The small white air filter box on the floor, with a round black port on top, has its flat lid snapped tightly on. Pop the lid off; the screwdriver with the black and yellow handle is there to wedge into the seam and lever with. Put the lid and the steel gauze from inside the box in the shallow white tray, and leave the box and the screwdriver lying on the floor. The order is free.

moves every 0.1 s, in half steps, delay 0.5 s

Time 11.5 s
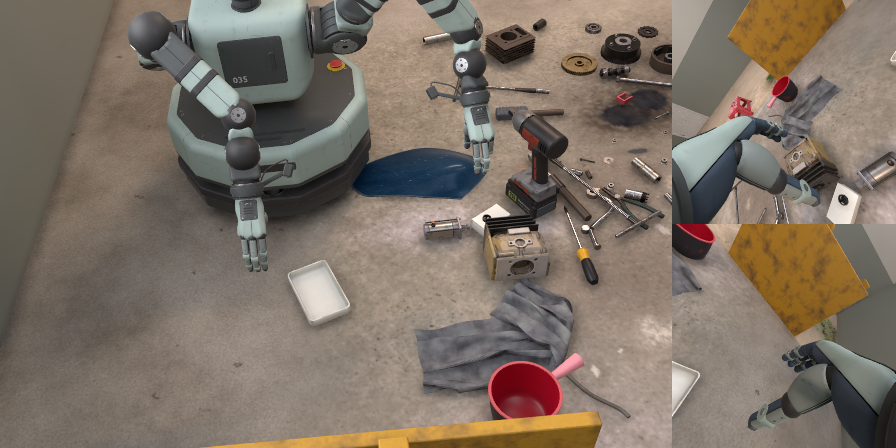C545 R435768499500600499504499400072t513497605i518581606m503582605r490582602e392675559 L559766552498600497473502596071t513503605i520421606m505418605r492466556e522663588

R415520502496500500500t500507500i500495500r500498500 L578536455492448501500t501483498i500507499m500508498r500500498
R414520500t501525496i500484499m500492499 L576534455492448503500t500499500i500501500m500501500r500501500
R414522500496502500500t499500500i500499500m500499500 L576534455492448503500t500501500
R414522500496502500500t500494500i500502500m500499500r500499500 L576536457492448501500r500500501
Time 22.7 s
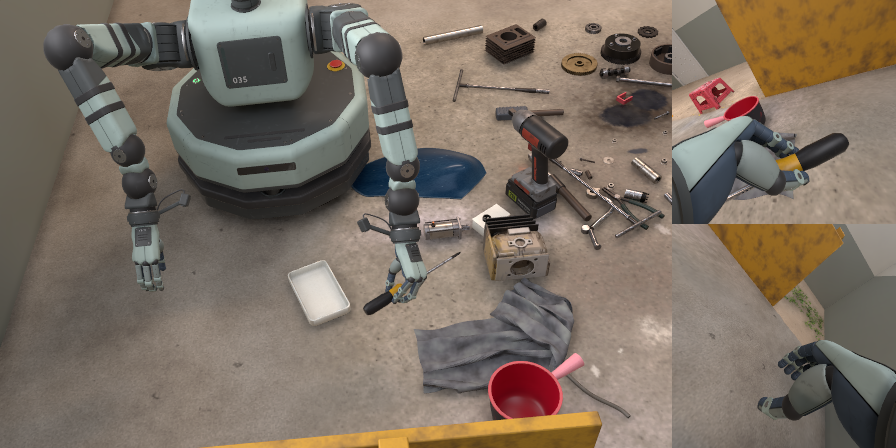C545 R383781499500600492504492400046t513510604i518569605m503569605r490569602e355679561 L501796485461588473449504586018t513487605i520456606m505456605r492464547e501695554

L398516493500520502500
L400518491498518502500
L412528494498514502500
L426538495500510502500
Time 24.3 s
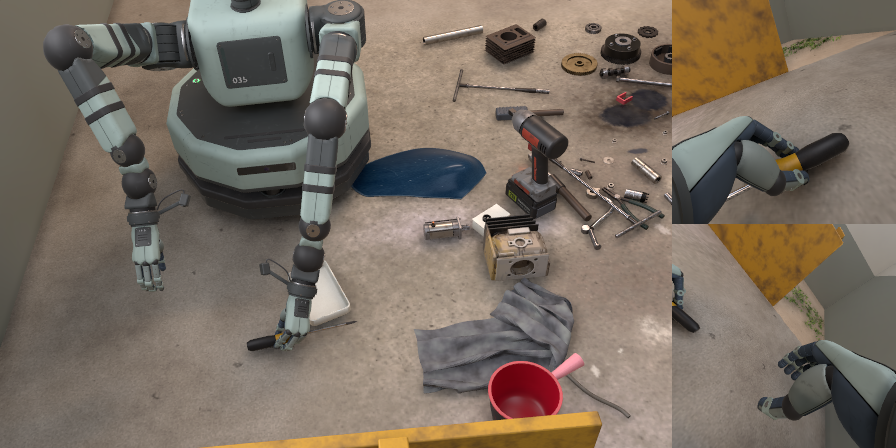C545 R383781499500600492504492400046t513510604i518569605m503569605r490569602e354679561 L442824480451586485479505598018t513487605i521456606m506456605r492464547e476728550

Lt500503499i499492500m500491499r500501502
Lt500504500i499488500m500483499r500501504
L502498500t500504500i500484499m499482500r500501504
Lt500505500i500483498m499485500r500501505
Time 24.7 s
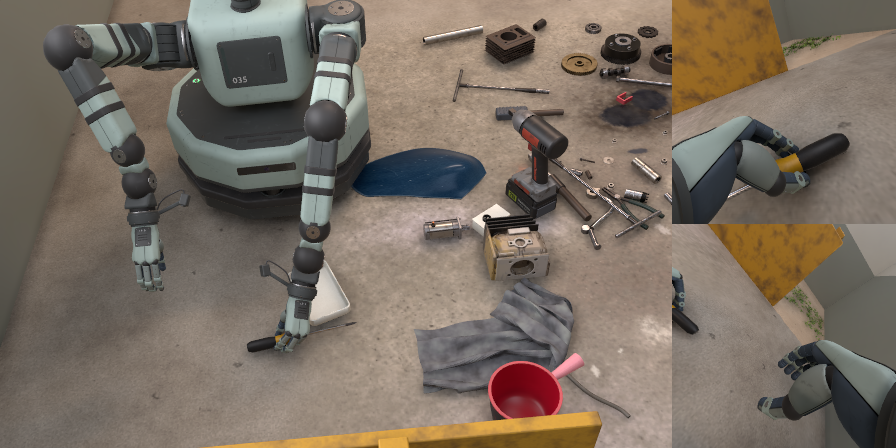C545 R383781499501600492504492400046t513510604i518569605m503569605r490569602e354679561 L442825480451586485479505598023t513490605i521454606m506455605r492464547e476728550

Lt500507500i501485498m499489500r500501504
Lt500507500i500489499m500492500r500501504
Lt500504501i500494500
Lt500500501
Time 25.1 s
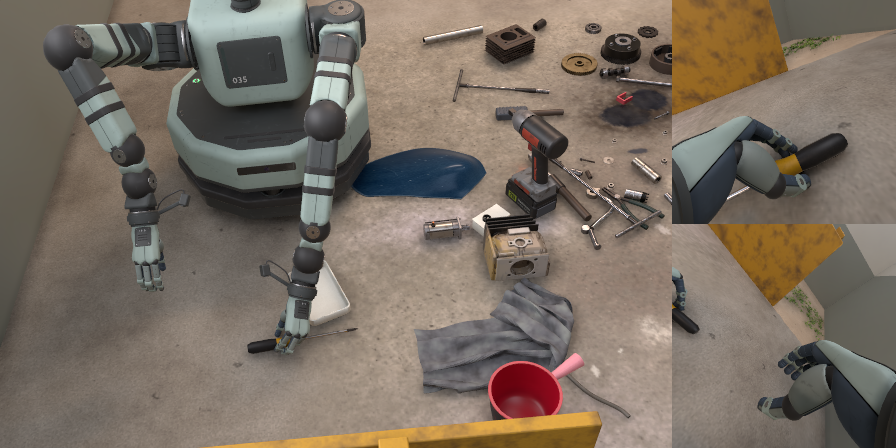C545 R383781499501600492504492400046t513510604i518569605m503569605r490569602e355679561 L442825480451586485479505598036t513493604i519446607m506443605r492465550e476728550

Lt500498500
Lt500497500
Lt500497500
Lt500497500
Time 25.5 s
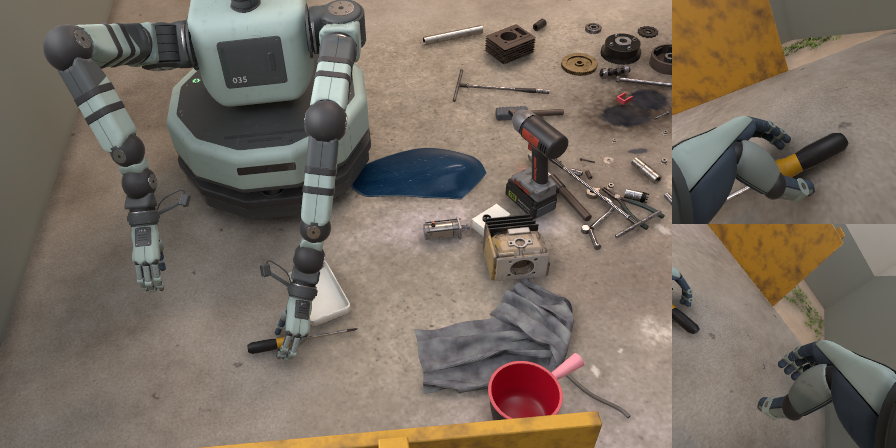C545 R383781499500600492504492400046t513510604i518569605m503569605r490569602e355679561 L442825480451586485479505598058t513500604i520429605m505429605r492466555e476728550

Lt500497500
Lt500497500
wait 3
L500496500
L500482504
L501466506
L509448509
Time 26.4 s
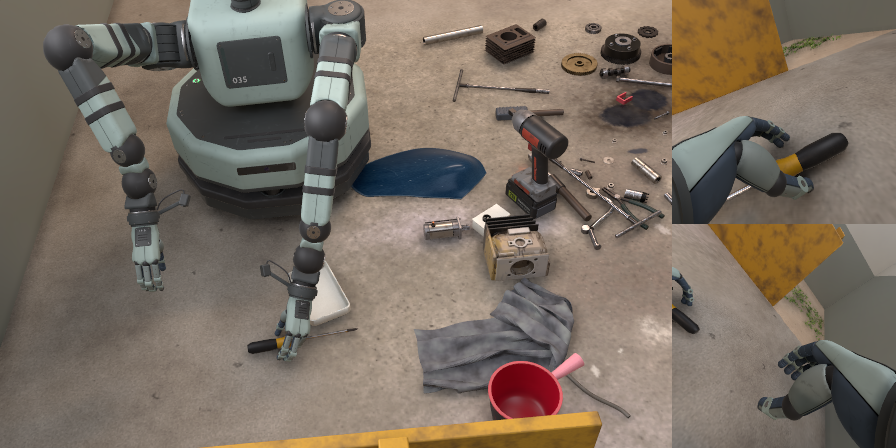C545 R383781499500600492504492400046t513510604i518569605m503569605r490569602e355679561 L442825480451586485479505598055t513495605i520428605m505427605r492466555e476728550

L515440509
L521434510e504430500
L521440510e502436504
L513458507e508460503
L508478503e510482501
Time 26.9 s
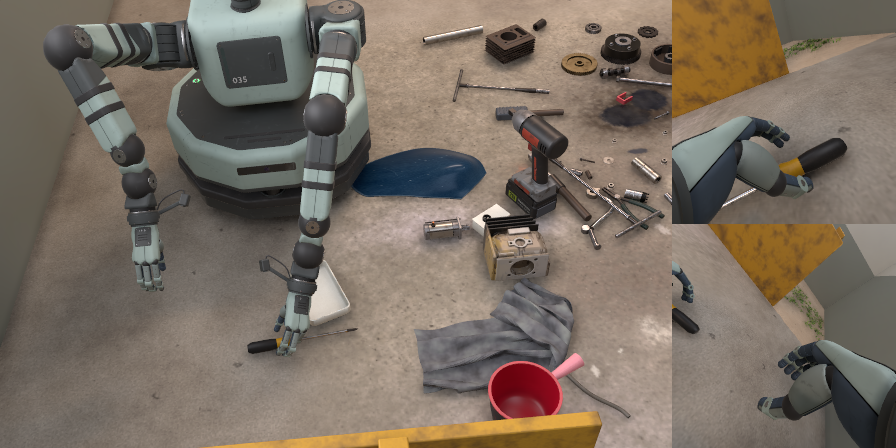C545 R383781499500600492504492400046t513510604i518569605m503569605r490569602e355679561 L443819482451586485479505598054t513494605i520428605m505427605r492466555e476721550

Le502496500
hold
hold
hold
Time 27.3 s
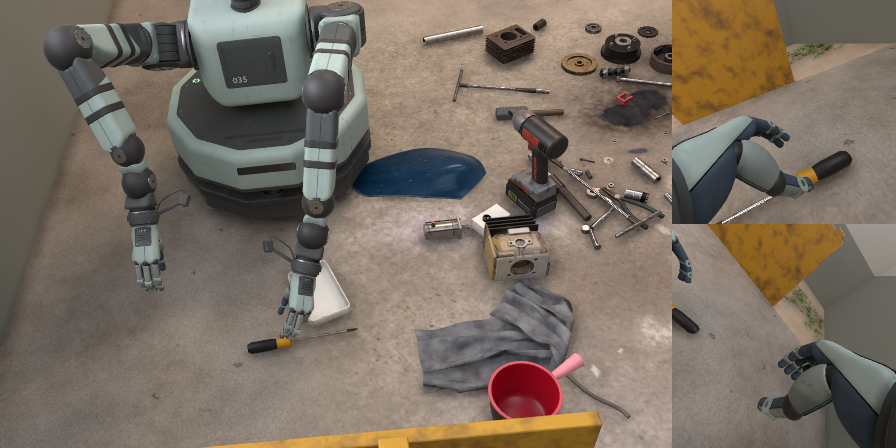C545 R383781499501600492504492400046t513510604i518569605m503569605r490569602e354679561 L447807483451586485479505598054t513494605i520428605m505427605r492466555e478708550

hold
hold
L502500502
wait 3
Li500499500
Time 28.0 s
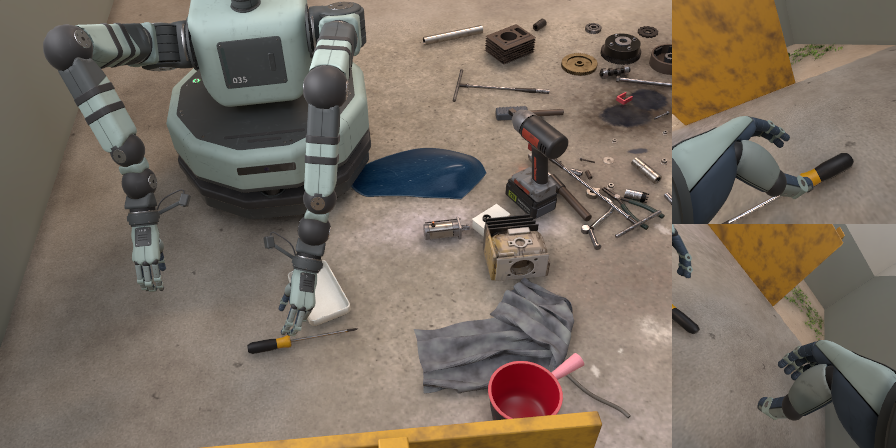C545 R383781499500600492504492400046t513510604i518569605m503569605r490569602e354679561 L447806483451586485479505598054t513494605i520428605m505427605r492466555e478707550

Lt500504500i500495501m500497501r500501504
Lt500509500i499490500m499492501r499500520
Lt500514499i498486499m498487501r498479542
Lt500513499m498486500r497448542
Li499493498r499448527
Lr499461506
Lr500484498
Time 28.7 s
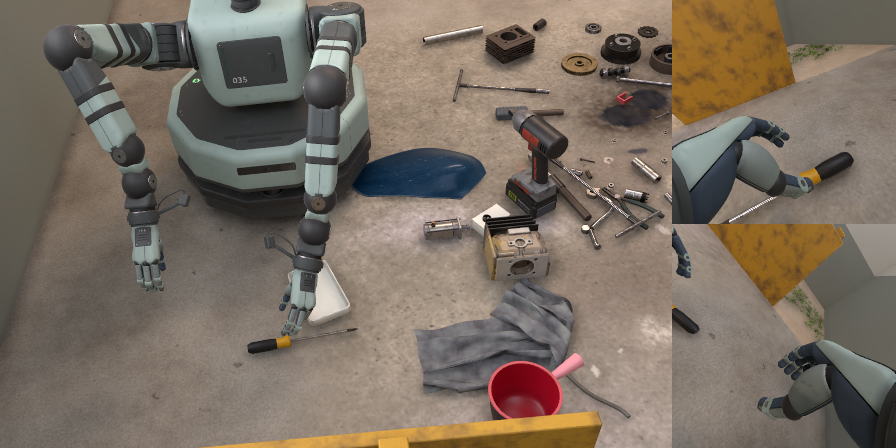C545 R383781499500600492504492400046t513510604i518569605m503569605r490569602e354679561 L447806484451586485479505598062t513498605i520423606m505424606r492468561e478707550

Li500499500r500493499
hold
hold
hold
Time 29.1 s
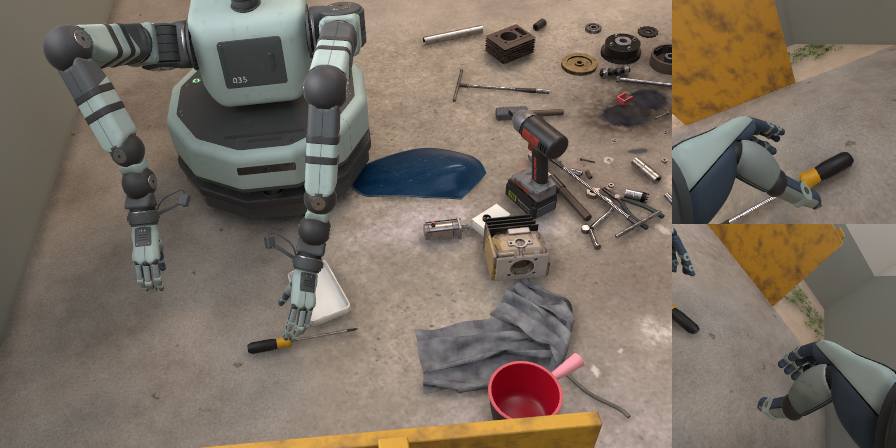C545 R383781499500600492504492400046t513510604i518569605m503569605r490569602e354679561 L447806484451586485479505598081t513510603i518412604m503411606r490417603e478707550

hold
L534484523503496494500t500491501i500507501m500503499r500503500
L570470545505492488500t500490501i500508501m500507499r500507500
L588462552507490489500t500491501i500507501m500510500r500510500
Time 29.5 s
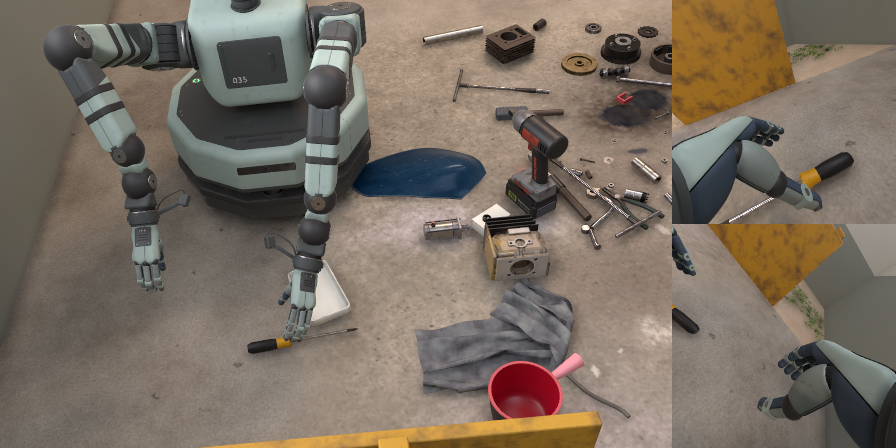C545 R383781499500600492504492400046t513510604i518569605m503569605r490569602e354679561 L447806484451586485479505598081t513510603i518411604m503410606r489410602e478707550

L585466554507490489500t499494500i500505500m500506500r500510500
L585466554507490487500i500505500m500506500r500504500
L583466554507490487500t500495500i500502500m500501500r500503500
L583468554507490489500t500489500i500505500m500504500
R506500499 L583472554507490489500t500500501i500501500m500502500
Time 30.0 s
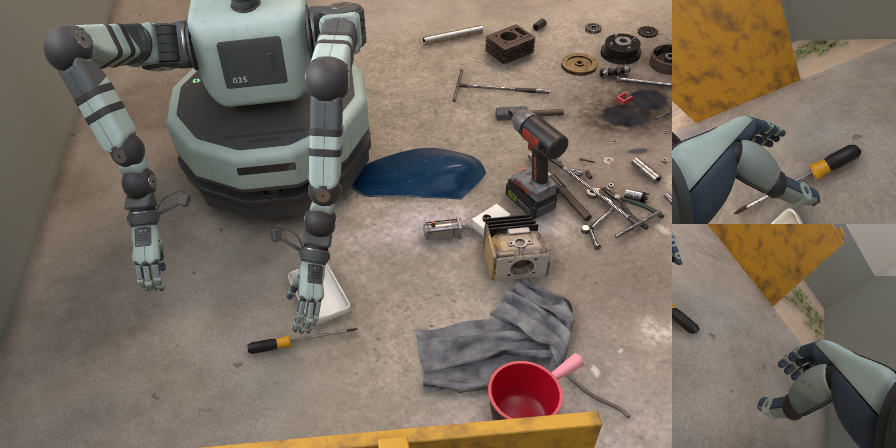C545 R383781499500600492504492400046t513510604i518569605m503569605r490569602e354679561 L457802489456589485475504597073t513502604i518418605m503415605r490415602e482697552

R533510491498498500500 L583478556505492488500t500503500
R562522482496496500500 L585484556505492490500
R578528477496494500500 L585490558507492491500
R581528475496494500500 L585492560507492491500
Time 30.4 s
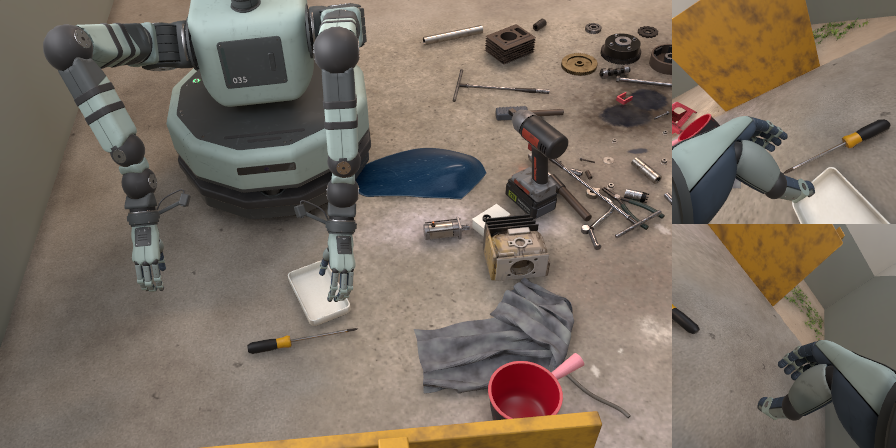C545 R383781499500600492504492400046t513510604i518569605m503569605r490569602e354679561 L475795501465593487468501595063t513497604i518422605m503421605r490422602e487685556

R580526477496494500500 L585496560505492490500e537488513
R580526477496496500500 L585498560505492490500e539492514
R578528477496496500500 L585498560505492490500e547494516
R578528477494494499500 L585498562505492490500e554496521
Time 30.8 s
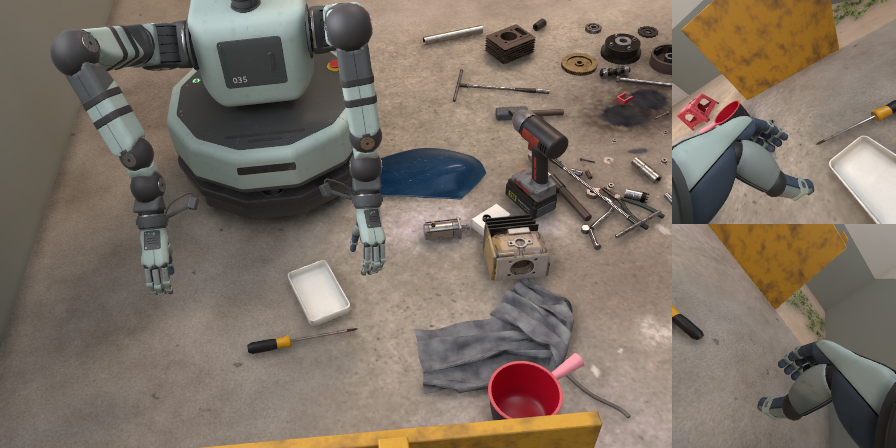C545 R392785496501600490506490401046t513510604i518569605m503569605r490569602e363683555 L493791513473596489462500593062t512498604i518424605m503423605r490423602e495678561

R574530479 L585498562505492490500e556496523
R570534478496496500500 L585498560505492490500
R564540482496496500500 L585498560505492490500
R556548483498496500500 L585498560505492490500
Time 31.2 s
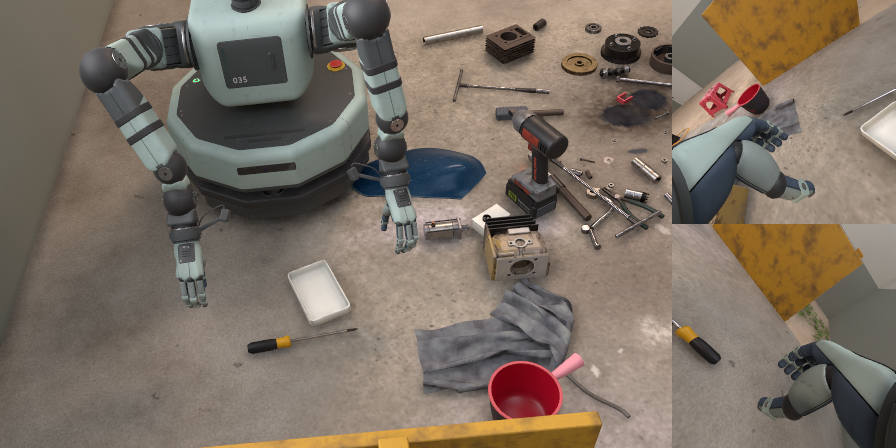C545 R409791491501599488509488401046t513510604i518569605m503569605r490569602e376691549 L511791526481598491457499590062t512498604i518424605m503423605r490423602e504676564

R546554484 L583498560505492490500
R539558488 L583498560505492490500
R535556489 L583500558505492490500
R529550491 L579506553505492490500
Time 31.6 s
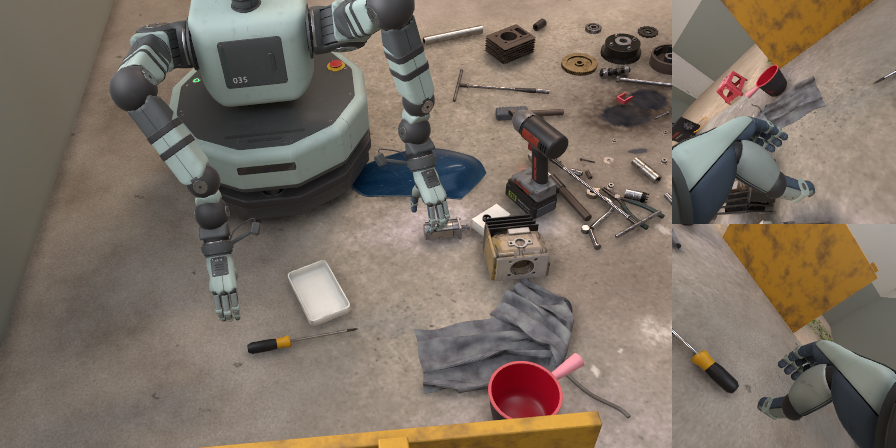C545 R425798486502599485513485402046t513510604i518569605m503569605r490569602e388701547 L530791539488599494451499587062t512498604i518424605m503423605r490423602e517675570

R519534494 L570516547503494492500
R508518497 L563528538503496494500
L554542529
R500500500 L544552520
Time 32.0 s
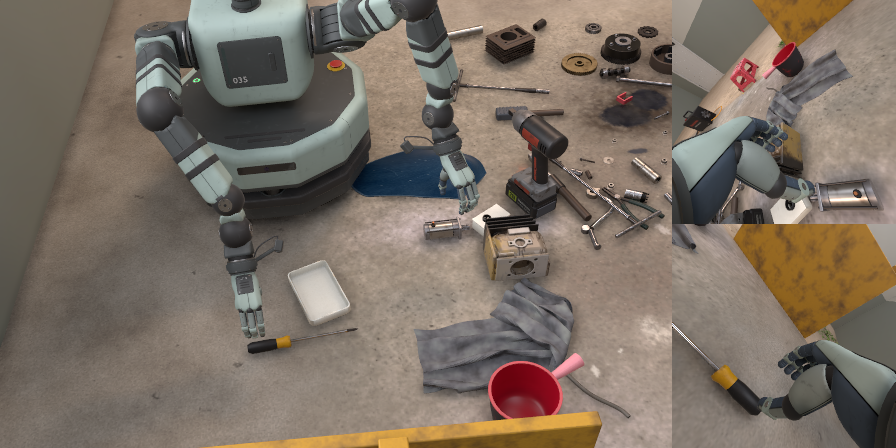C545 R434810483502599485514485402046t513510604i518569605m503569605r490569602e397715546 L548791552495600497446500584062t512498604i518424605m503423605r490423602e527676577

L537554515
L533550513
L521532508
L510516503
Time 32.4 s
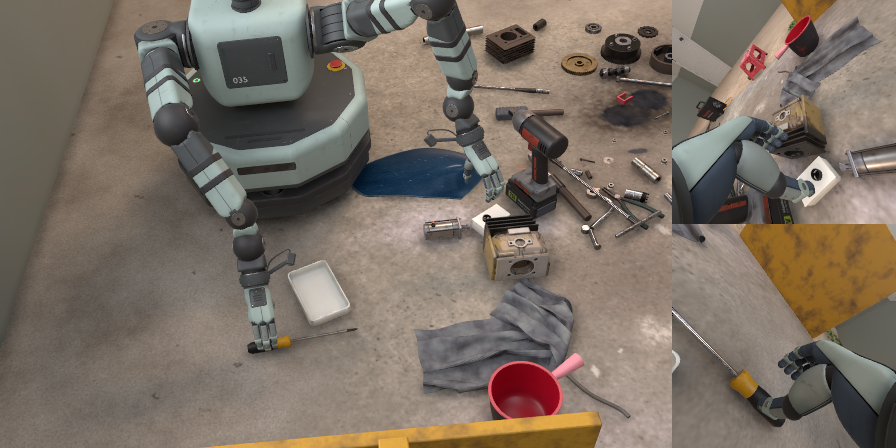C545 R438817482502599485514485402046t513510604i518569605m503569605r490569602e400721547 L563796562500600500443500582062t512498604i518424605m503423605r490423602e537683581

L504504500
hold
hold
hold
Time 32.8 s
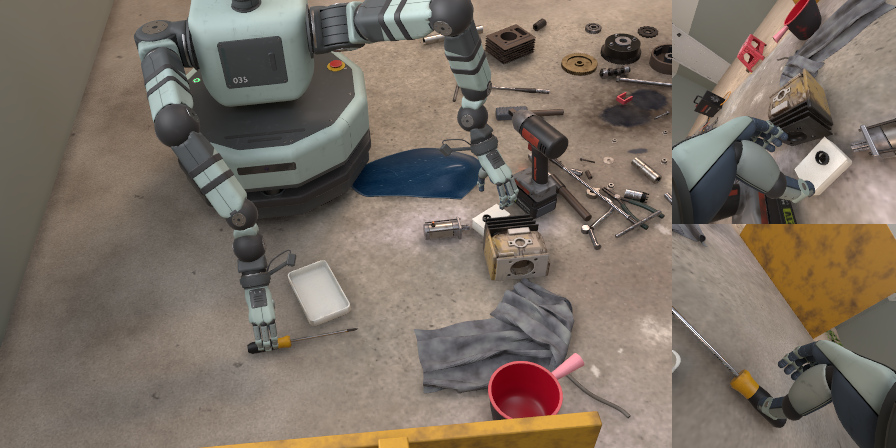C545 R438817482502599485514485402046t513510604i518569605m503569605r490569602e400721547 L571807565500600500443500582062t512498604i518424605m503423605r490423602e544693583

hold
hold
hold
hold
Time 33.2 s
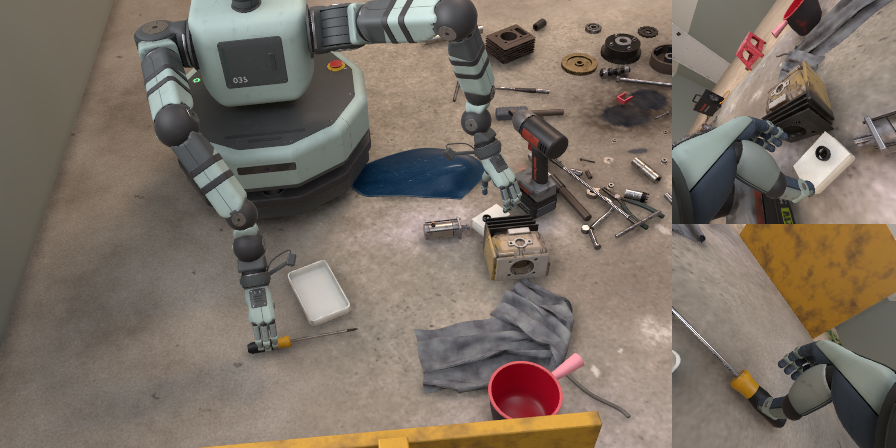C545 R438817482502599485514485402046t513510604i518569605m503569605r490569602e400721547 L571808565500600500443500582062t512498604i518424605m503423605r490423602e545694583

R495516506498498500500 L498516502
R493534511 L496534504
R493538511 L498544504
R498526504 L498544502
R498520502 L498544500
R500518502t500502500i500498500m500499500r500498500 L500540500
R500510500t500505500i500495500m500495500r500495500 L500530500
R500504500 L500522500
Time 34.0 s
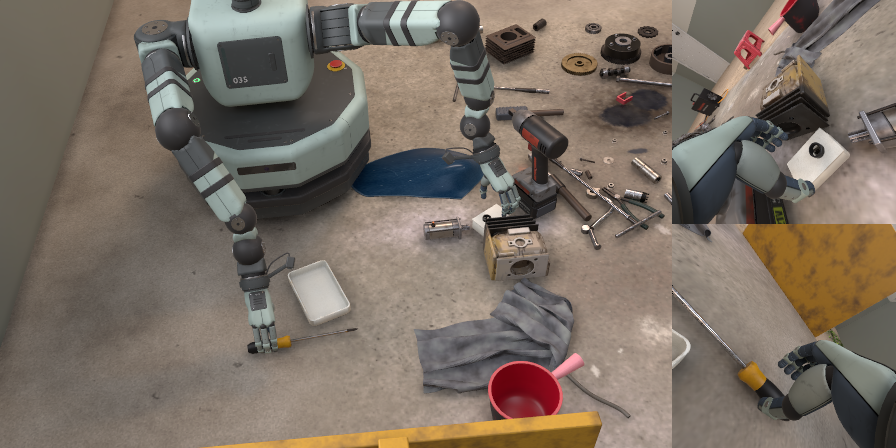C545 R437822483502599484515484402046t513510604i518569605m503569605r490569602e399725547 L571814566500600500443500582062t512498604i518424605m503423605r490423602e547699584

Ri500495500m500495500r500495500 L500510500
Rt500505500i500495500m500496500r500495500
Ri500494500m500496500r500495500
Ri500495500m500496500r500495500 Lt500495500i500504500m500504500r500503500
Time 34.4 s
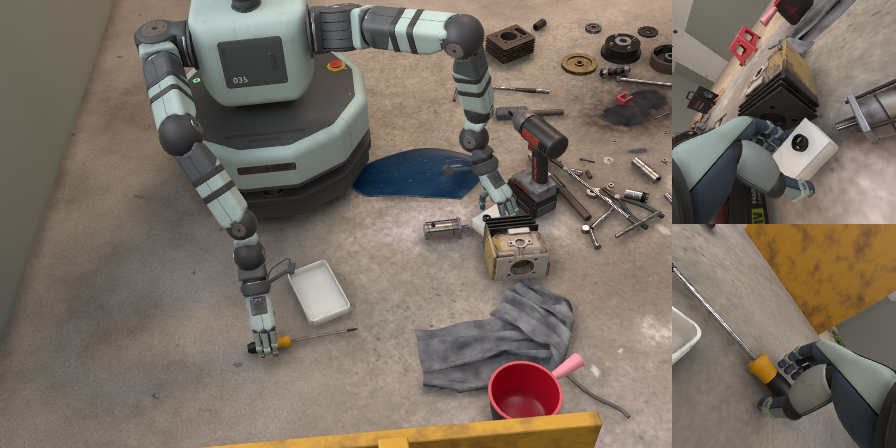C545 R437826483502599484515484402044t512511604i518567605m503568605r490567602e400728548 L571823566500600500443500582062t512498604i518424605m503423605r490423602e550707585

R500504500t500505500i500494500m500496500r500495500 Lt500494500i500505500m500505500r500505500
Rt500506500i500494500m500496500r500495500 Lt500494500i500505500m500505500
Ri500494500m500496501r500495500 Lt500494500i500505500m500505500r500505500
Ri500494500m500496501r500495500 Lt500495500i500505500m500505500r500505500
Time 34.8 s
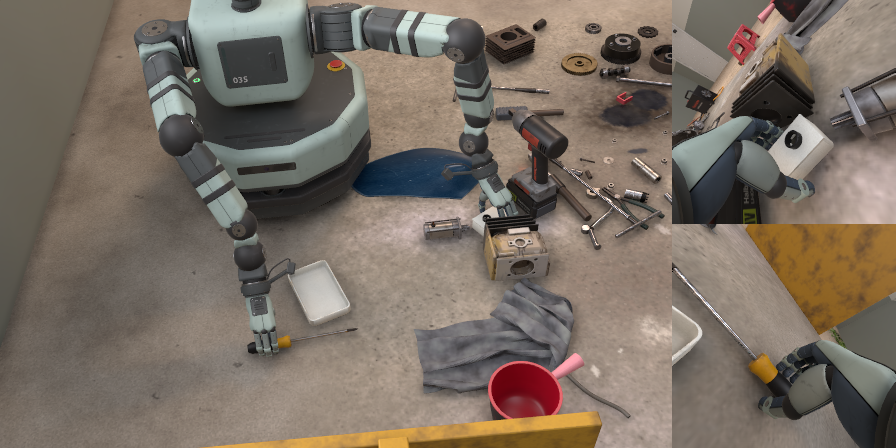C545 R437826483502599485515484402037t512511605i518561605m503562605r490561602e400728548 L571825566500600500443500582062t512498604i518424605m503423605r490423602e550709585

Rt501507500i500494500m500495500r500495500 Lt500495500i500505500m500505500r500505500
Rt501508500i500494500m500494500r500495500 Lt500496500i500505500m500505500r500505500
Ri500493500m500494500r500494500 Lt500499500i500501500m500499500r500506500
Rt501509500i500493500m500495500r500494500 Lt500490500i500504500m500501500
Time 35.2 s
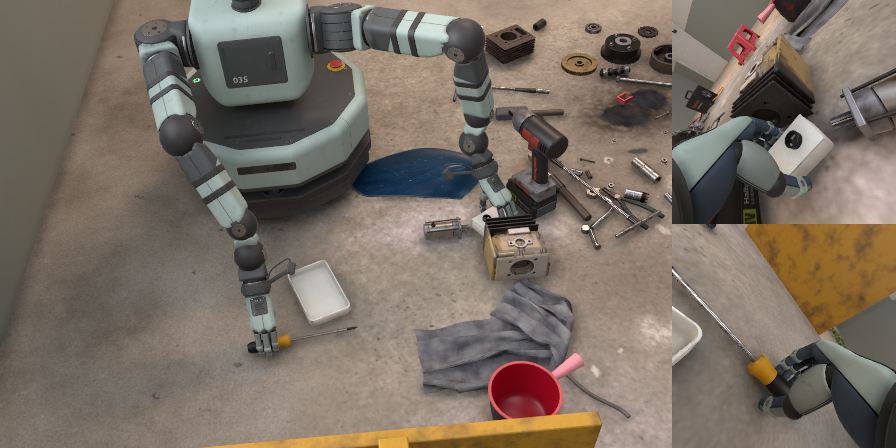C545 R437826483502599485515485402032t512511605i518554606m503557605r490555602e400728548 L571825566500600500443500582051t513492604i518429605m503429605r490428602e550709585

Rt501506499i500497499m500494499r500494500 Lt501481497i500509499m500503499r500502500
Ri500499499m500494500r500500499 Lt501475495i500512498m500506499r500503499
Ri500500499m500495500
Rt501508500i500497499m500501500r500498499 Lt501476495i499514498m500508499
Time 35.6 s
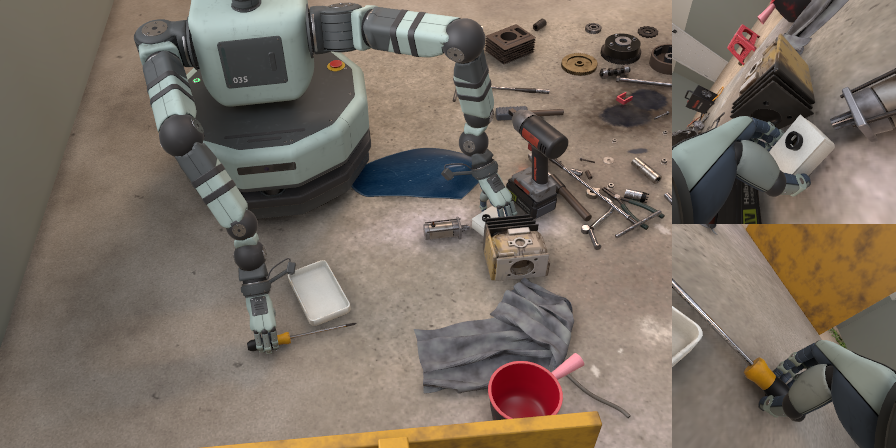C545 R437826484502599485515485402025t512512605i518548606m503551606r490549602e400728548 L571825566500600500443500582045t513491604i518433605m503433605r490433602e550709585

R500506502t501517498i499490496m500499498r500499500
Rt502526495i499486494m500496497r500498499 Li500515498
R498508502t503532492i498484493m500494497r501497499
Rt503531492i498486494
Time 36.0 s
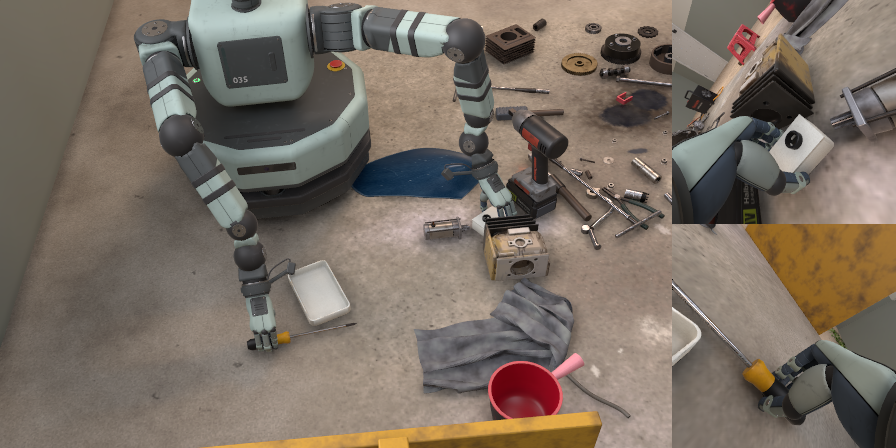C545 R437826483502599485515484402022t512511605i518545606m503545606r489547602e400728548 L571825566500600500443500582043t513488604i518433605m503432605r489433602e550709585

R498508502m501497498r500498499
Rm501496498r500498499
Rr500498499
L500490500
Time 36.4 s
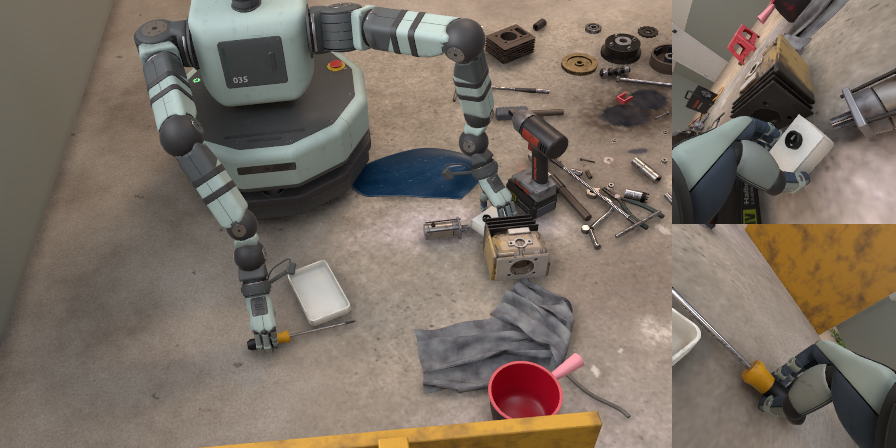C545 R437826483503599484515484402020t512511605i521541605m503544604r490546602e400728548 L571825566500600500443500582043t513488605i518433605m503433605r489433602e550709585

L500474500
L500452500t500476495
L500432500
R498502502 L500424500
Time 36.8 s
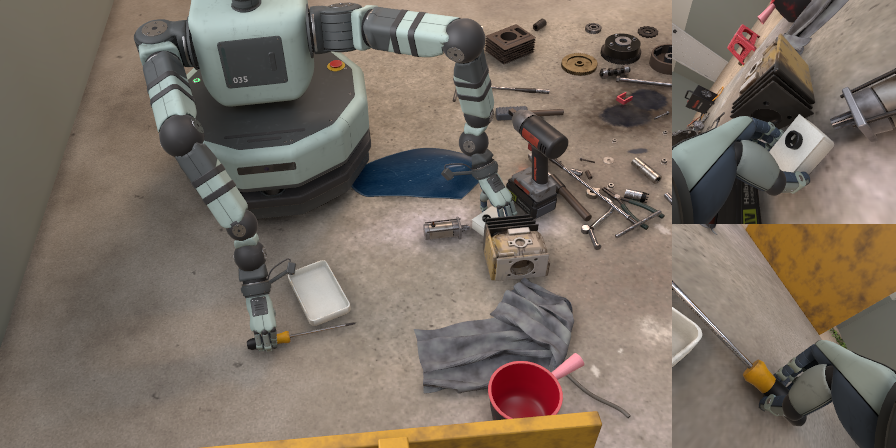C545 R437826483503599485515485402019t512512605i515543606m504545604r490545602e400728548 L571825566500600500443500582043t513488605i518433605m503433605r489433602e550709585

R498490502 L500426500
R498478500i501484493 L500442502
R500468498 L500464502
R500458500 L500484500
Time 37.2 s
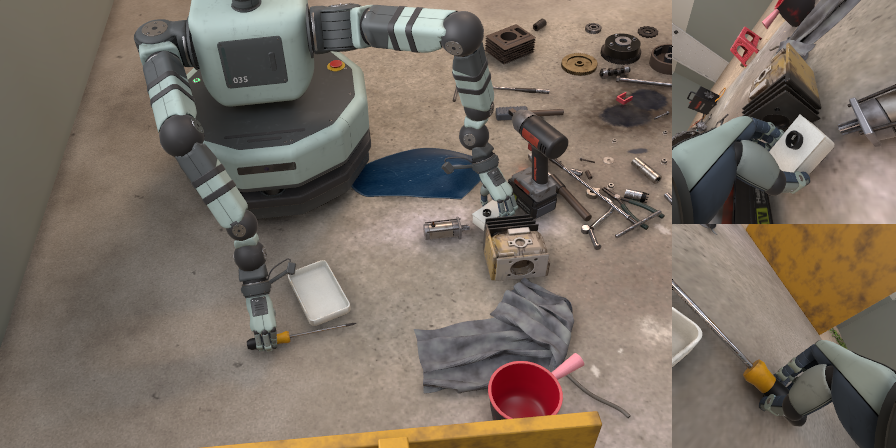C545 R437826483503599485515485402019t511512605i515543606m504545604r490545602e400728548 L571816566500600500443500582043t513488605i518433605m503433605r489433602e548701584

R500438500 L500494500
R500422500
R500418500
R500424502e480442500 Lt499476495r501503500
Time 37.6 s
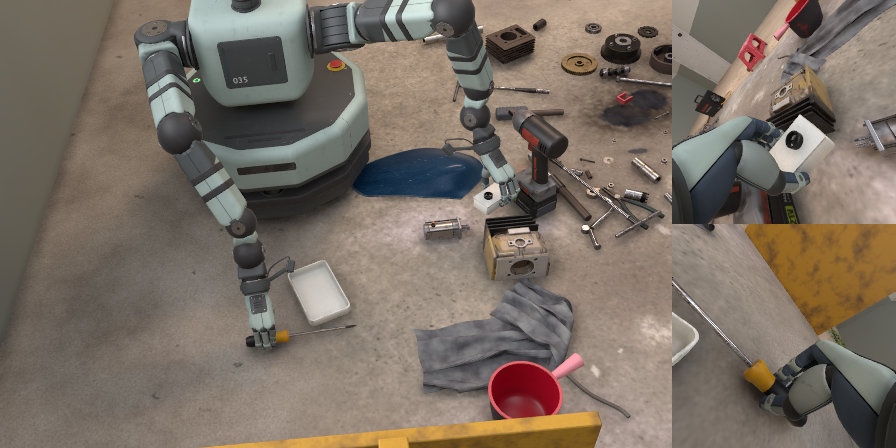C545 R437822483502599484515484402019t512513605i517544606m504545605r490545602e399725547 L571804566500600500443500582043t513488605i518433605m503433605r489433602e543690583

R500428500e482448502
R500444500e489458505
R500466500e500476504
R500486500
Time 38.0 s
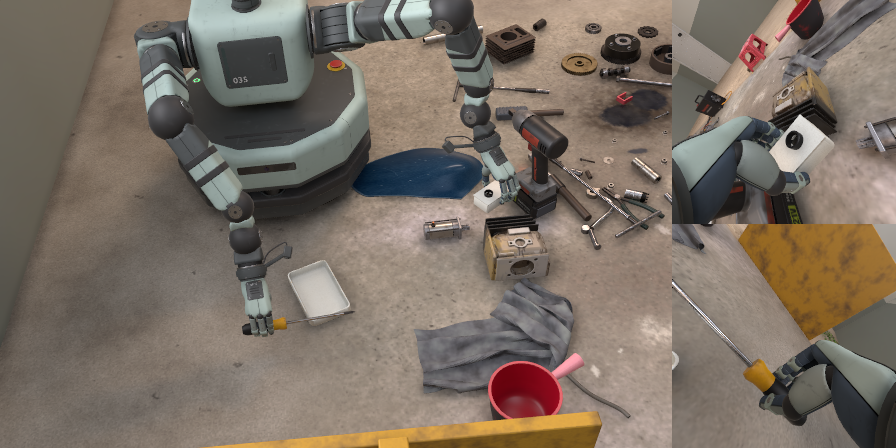C545 R437808483502599484515484402019t512513605i517544606m504545605r490546602e397711547 L571804566500600500443500582043t513488605i518433605m503433605r489433602e543690583

R500494500
hold
hold
Rt503532491i498482492m500494497 L465488487t502473493i499515497
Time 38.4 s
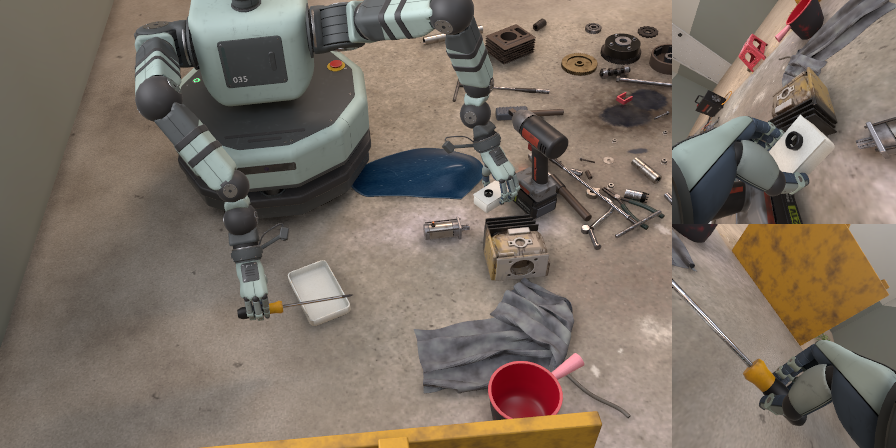C545 R437797483502599484515484402019t512513605i517544606m504545605r490546602e395702547 L571804566500600500443500582043t512488605i518433605m503433605r490433602e543690583

Rt504534490i498481491 L428478473500502500500t502471492i499516497m500509498r500504499
L411476468i499517497
Rm500493496r500497499 L410480470t502471492
R500498502 L413486468500502502500
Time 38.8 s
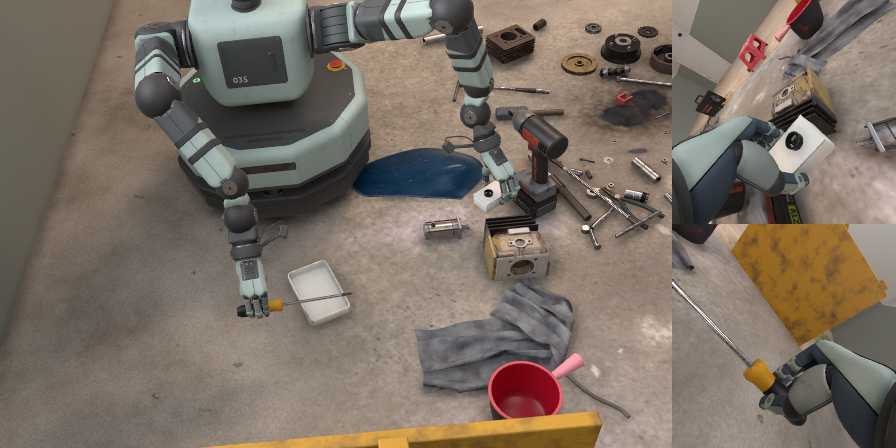C545 R437796483502599484515484402019t512513605i517544606m504545605r490546602e395702547 L571804566500600500443500582043t512488605i518433605m503433605r490433602e543690583

R502498504500498500500 L413492466
R511498513499490506500 L415502464
R520498522499484512500 L415508462500502500500
R526496528497480514500 L415514460
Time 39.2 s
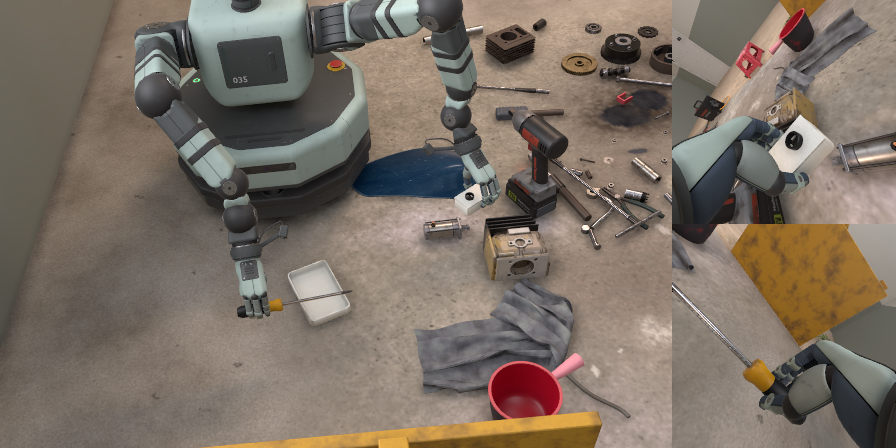C545 R437796483502599484515484402019t512513605i519544606m504545605r490546602e395702547 L554800559500600500444500583042t512488604i517433605m503433605r490433602e534684577

R525496530497478514500 L415518460500502500500
R525498530499478516500 L415518460
R528498529499478516500 L415520460500502502500
R526498528497480516500e516498505 L421522463
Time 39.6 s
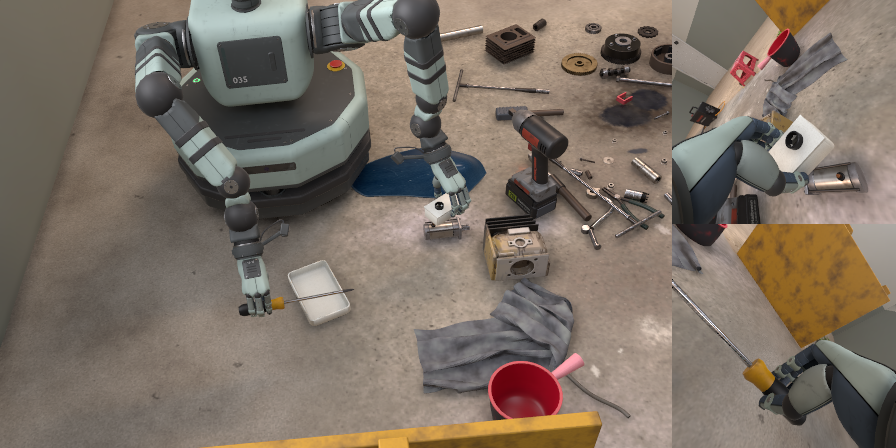C545 R439796486499599484522485404019t513513605i519544606m503545604r489545602e397701548 L536800551499600500445500583042t512488604i517433605m503433605r490433602e520682567

R525500530497480514500e506504501 L431528468
R526506528499482512500e510508501 L450540477
R526512526499484510500e510516499 L469552485
R524524522499488508500e507530495 L485562493
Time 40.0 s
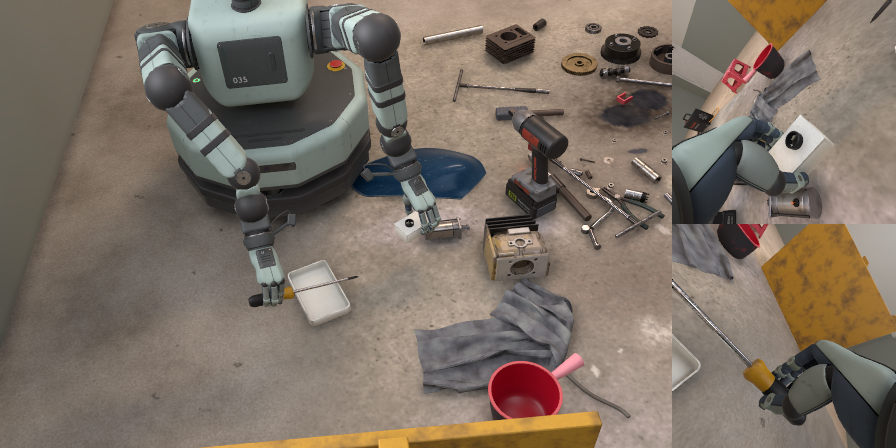C545 R444796492491598481539486409019t513513605i519544606m503545604r489545602e402698550 L518804543499600500446499584042t512488604i517433605m503433605r490433602e499687556

R519532516e505540492 L494564497
R517538514500498502500e503546492 L500550502
R515536511e507544495 L500530500
R511524507e503536494 L500512500
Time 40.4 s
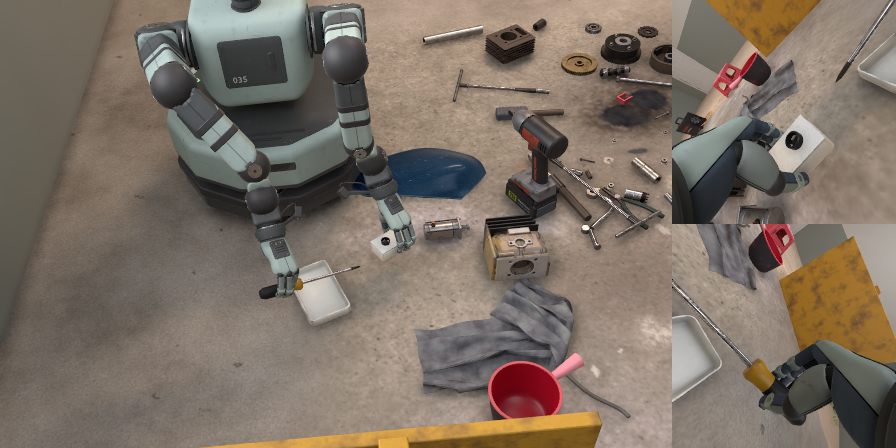C545 R450797498485596478552489415019t513513605i519544606m503545604r489545602e404700550 L507813537498600500446499584042t512488604i517433605m503433605r490433602e487696552

R506512505e498522496 L500504500
R500502500e494510497
R500500500
hold
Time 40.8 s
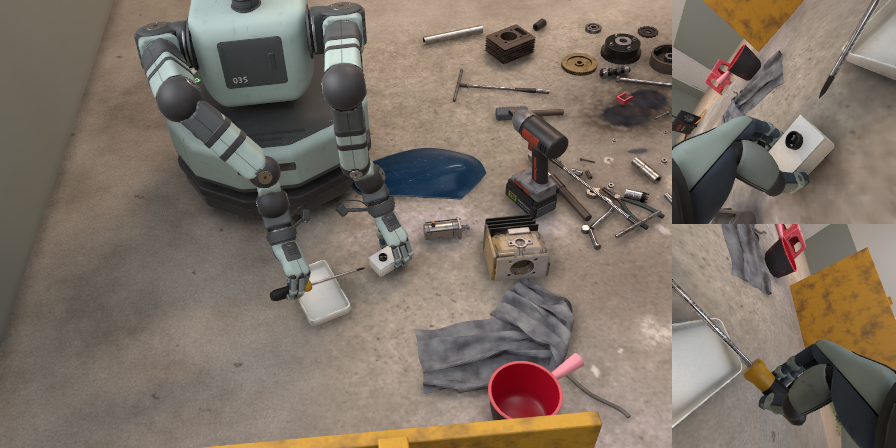C545 R453805501483596477555490417019t513513605i519544606m503545604r489545602e405708549 L506824537498600500446499584042t512488604i517433605m503433605r490433602e487708549

hold
R505500507
R511502513
R513504515
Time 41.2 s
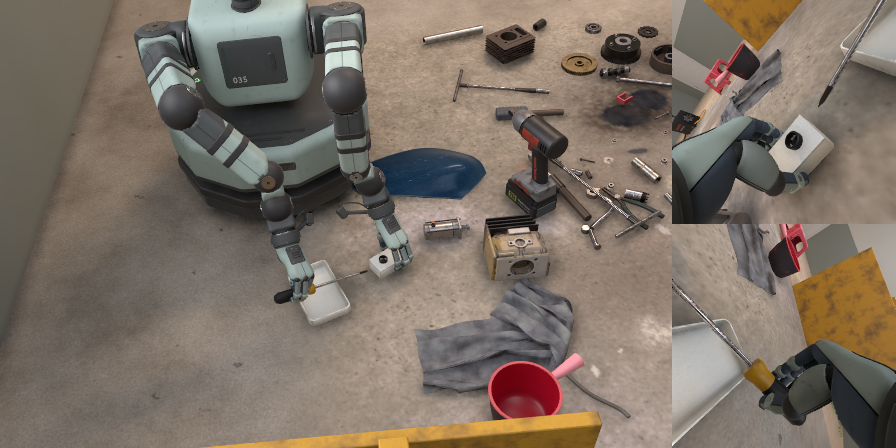C545 R454807501483596477554490417019t513513605i519544606m503545604r489545602e404711549 L506825537498600500446499584042t512488604i517433605m503433605r490433602e487708549

R509504513e502514498
R505502509e492516495
R504500504e492514495
Re496508498
hold
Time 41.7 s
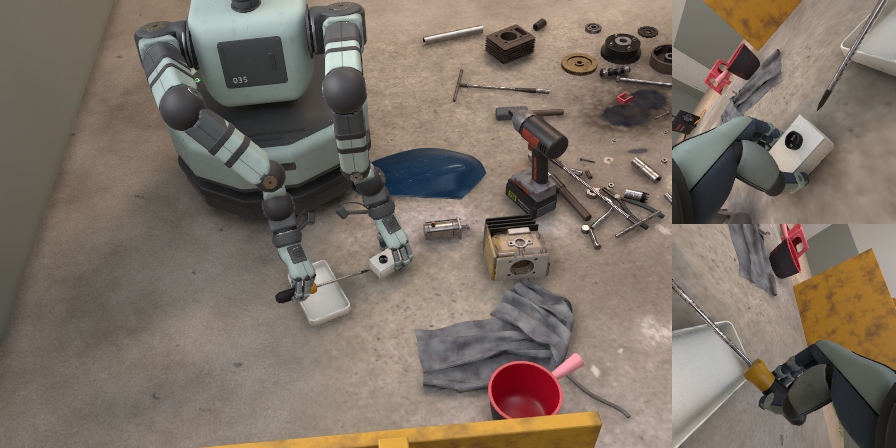C545 R456808503483596477555490417019t513513605i519544606m503545604r489545602e406711549 L506825537498600500446499584042t512488604i517433605m503433605r490433602e487708549

hold
hold
R504496504t503535489i496480490m501494497r501497499
R507496507
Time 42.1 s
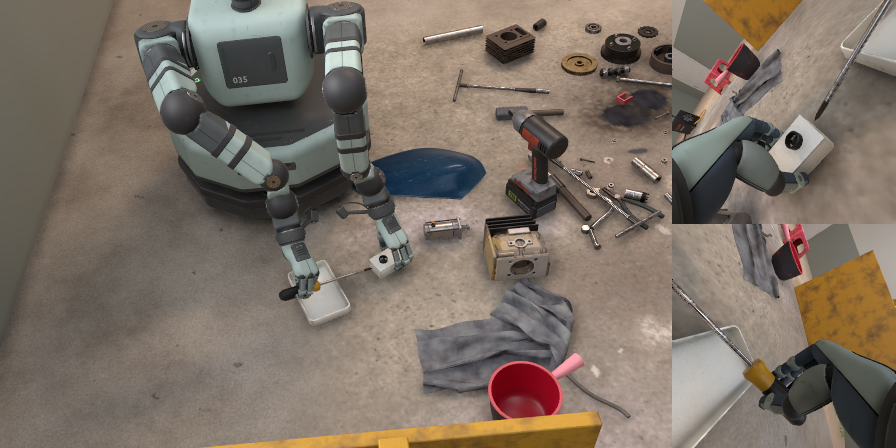C545 R457808504483596477555490417019t513513605i519544606m503545604r489545602e404714548 L506825537498600500446499584042t512488604i517433605m503433605r490433602e487708549

R509496507
R508498505
R508498505
R507498507
R507500507 L498498500
